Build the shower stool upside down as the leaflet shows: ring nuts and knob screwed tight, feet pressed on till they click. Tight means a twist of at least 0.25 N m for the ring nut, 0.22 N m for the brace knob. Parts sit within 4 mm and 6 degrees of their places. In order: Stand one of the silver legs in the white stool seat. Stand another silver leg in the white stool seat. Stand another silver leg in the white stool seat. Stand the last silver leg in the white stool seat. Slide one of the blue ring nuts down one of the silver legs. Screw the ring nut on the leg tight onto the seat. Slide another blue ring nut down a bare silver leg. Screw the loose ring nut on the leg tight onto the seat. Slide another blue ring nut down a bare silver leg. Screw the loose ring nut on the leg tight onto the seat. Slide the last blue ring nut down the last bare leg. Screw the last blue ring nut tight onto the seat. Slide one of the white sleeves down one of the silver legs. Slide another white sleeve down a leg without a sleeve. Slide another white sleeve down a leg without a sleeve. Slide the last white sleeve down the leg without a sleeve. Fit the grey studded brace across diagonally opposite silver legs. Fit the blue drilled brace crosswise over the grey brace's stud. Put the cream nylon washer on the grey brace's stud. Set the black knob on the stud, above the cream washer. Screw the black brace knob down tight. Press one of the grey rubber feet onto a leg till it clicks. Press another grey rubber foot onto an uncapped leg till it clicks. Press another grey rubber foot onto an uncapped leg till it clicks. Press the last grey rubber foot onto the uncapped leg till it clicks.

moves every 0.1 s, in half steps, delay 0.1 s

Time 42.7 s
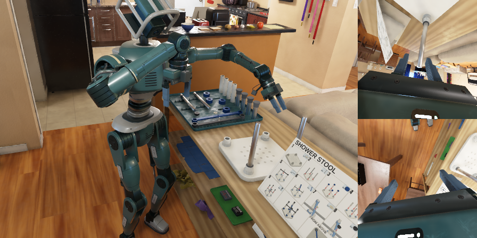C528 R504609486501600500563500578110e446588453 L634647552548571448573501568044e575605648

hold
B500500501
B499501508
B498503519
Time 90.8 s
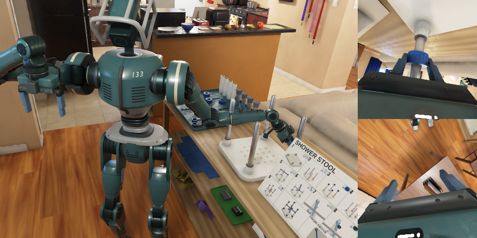C528 R396609452500600499599500484110e338588486 L657699539566571475536500593050e546663551

hold
L498500501
hold
hold
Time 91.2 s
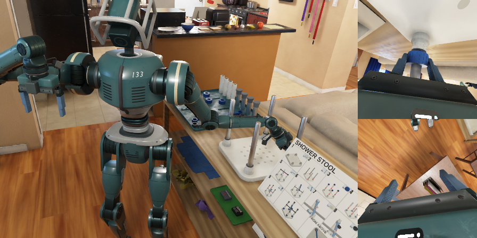C528 R396609452500600499599500484110e338588486 L657704539566571475536500593050e546663550

hold
L500504500
L500510500
L500518500
L500520500500500500514
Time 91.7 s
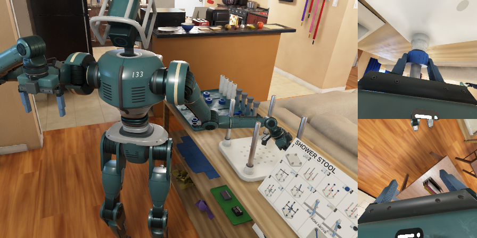C528 R396609452500600499599500484110e338588486 L657705539566571475536500593050e546663550

L500514500500500500506
hold
hold
L500500500498502496500
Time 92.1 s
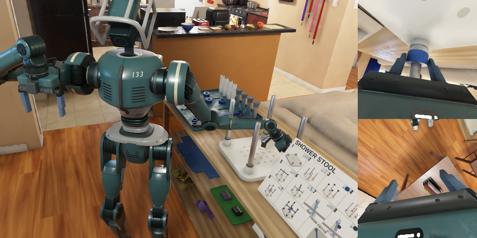C528 R396609452500600499599500484110e338588486 L657708539566571475536500593056e546664549

L497502504494502485500
L493506508489500474500
L490506507486500469500
L490504507488500468500
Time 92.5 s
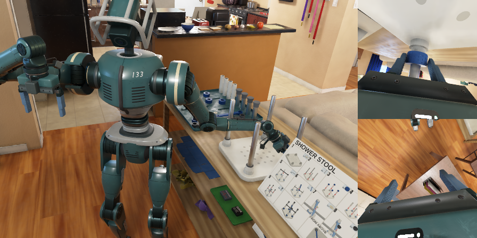C528 R396609452500600499599500484110e338588486 L656708540572563472536500593056e542666549

L490502498494500479500
L498502487
L532500475499500498500
L562502473
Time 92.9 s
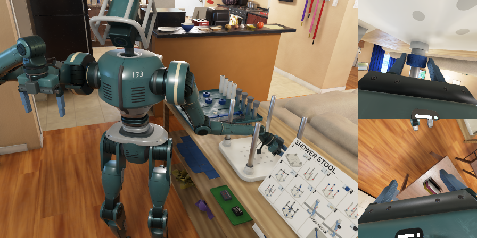C528 R396609452500600499599500484110e338588486 L655709539581550469536499593056e537670547

L557498484
L523498506
L471500526
L436500528
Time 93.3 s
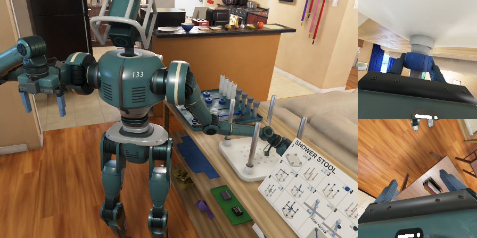C528 R396609452500600499599500484110e338588486 L664709537581550469536500593056e547666544

L441502517
L478502493
L529502474
L561502471
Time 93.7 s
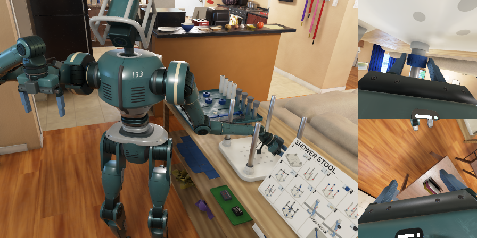C528 R396609452500600499599500484110e338588486 L655709540581550469536500593056e537669547

L554500483
L523498506
L473500525e473510509
L439500529
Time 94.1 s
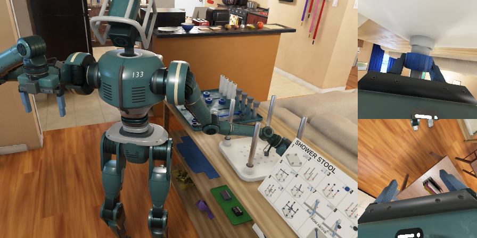C528 R396609452500600499599500484110e338588486 L663709537581550468536500593056e545667545

L441502517
L475502495
L529500474
L564500472
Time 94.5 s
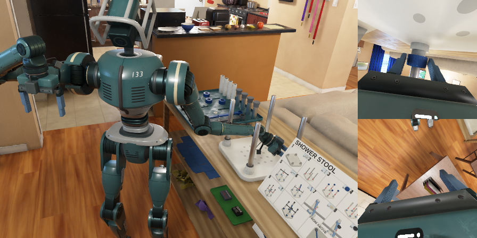C528 R396609452500600499599500484110e338588486 L655709540581550469536500593056e537670546

L556500482
L522500507
L471500526
L437498530
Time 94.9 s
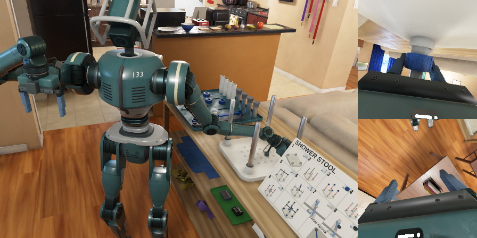C528 R396609452500600499599500484110e338588486 L664710537581550469536500593056e547666544

L443500516
L477502494
L529502474
L563502470
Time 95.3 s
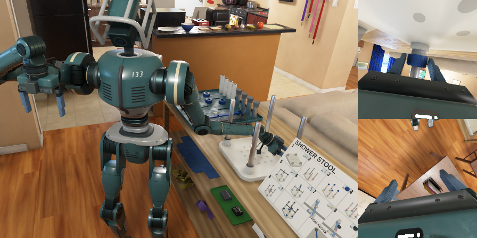C528 R396609452500600499599500484110e338588486 L655709539581550469536500593056e539669546

L558500482
L522500504
L470500524
L437500530e436526519
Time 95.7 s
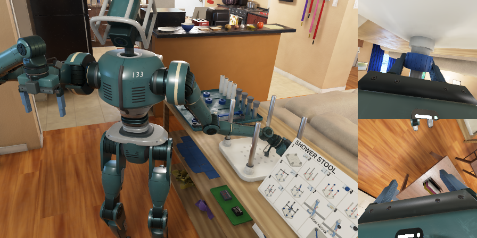C528 R396609452500600499599500484110e338588486 L663710537581550469536500593056e545667545

L443502516
L478500493
L529500474
L564500472
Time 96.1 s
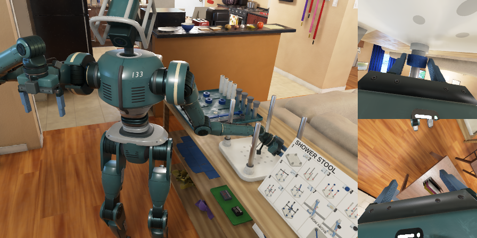C528 R396609452500600499599500484110e338588486 L655710539581550469536500593056e539669546

L558500482
L522500504
L471500526
L437498530
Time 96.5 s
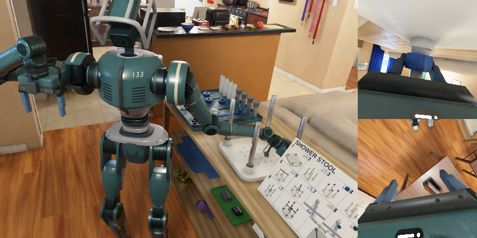C528 R396609452500600499599500484110e338588486 L664710537581550469536500593056e547666544

L442502518
L477502494
L531502473
L563502470
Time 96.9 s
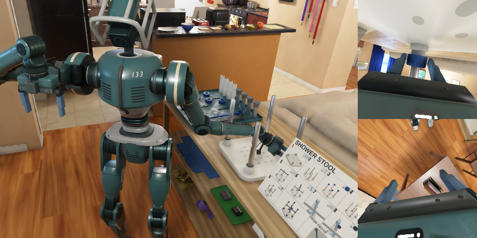C528 R396609452500600499599500484110e338588486 L655710539581550469536499593056e539669546

L556500482
L522500504
L472498524
L439498529e436524519
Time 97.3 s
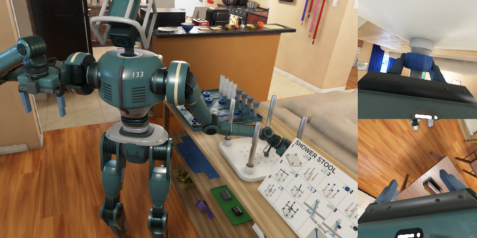C528 R396609452500600499599500484110e338588486 L664710537581550469536500593056e547666544

L445500524
hold
hold
hold
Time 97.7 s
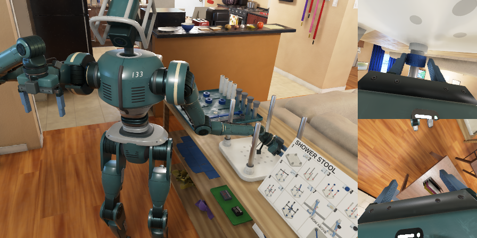C528 R396609452500600499599500484110e338588486 L655710541581550469536500593056e537669547

L499506494
L501508484
L531508473
L561502471
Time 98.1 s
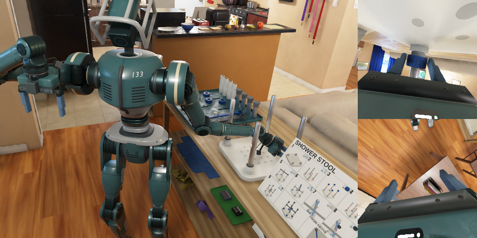C528 R396609452500600499599500484110e338588486 L655711539581550469536500593056e539669545

L556500482
L523500506
L471500526
L437500530
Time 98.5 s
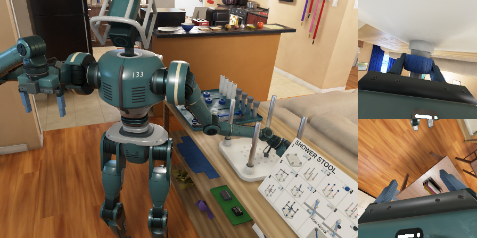C528 R396609452500600499599500484110e338588486 L664711537581550469536500593056e547666543

L443502516
L477502494
L529502474
L564500472
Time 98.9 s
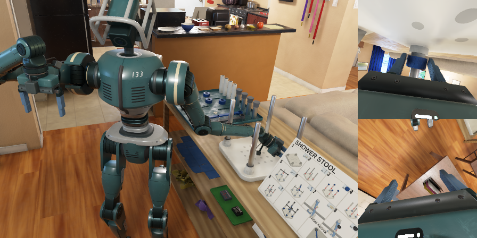C528 R396609452500600499599500484110e338588486 L655711539581550469536500593056e540669546

L556498482
L522498504
L470500524
L437500530
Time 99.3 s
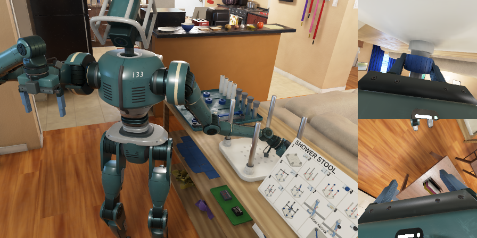C528 R396609452500600499599500484110e338588486 L664711537581550469536500593056e547666544

L443502516e441524512
L477502494
L529502474
L564502472
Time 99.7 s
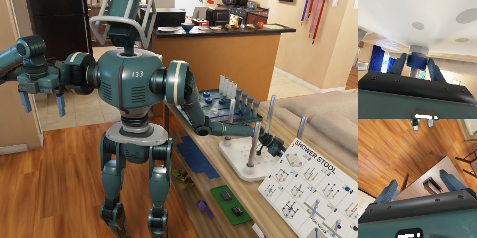C528 R396609452500600499599500484110e338588486 L655711540581550469536500593056e537670546

L556500482
L522498507
L469500527
L437500530
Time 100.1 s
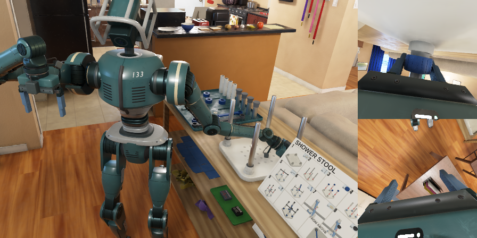C528 R396609452500600499599500484110e338588486 L663711537581550469536500593056e545667544

L443502516
L477500494
L529502474
L563500470
